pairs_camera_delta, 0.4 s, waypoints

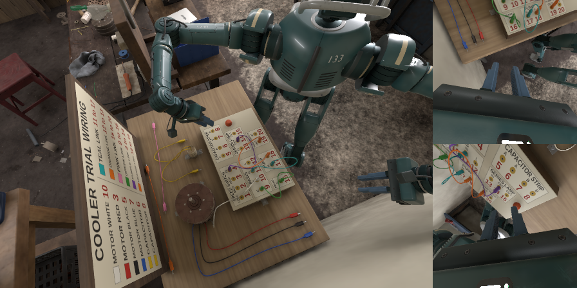R -34 -79 750, 63 27 73, -75 1 66, 25. L 441 120 588, -44 25 86, 22 -90 38, 25. Base. Camera 1598, -8 -41 -91

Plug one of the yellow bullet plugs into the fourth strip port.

R: position x=-76 y=+10 z=+35 rotation rx=+25.5 ry=+7.9 rz=+26.0 | L: position x=+0 y=+0 z=+0 | base forward=+0 left=+0 turn_left=+0.0
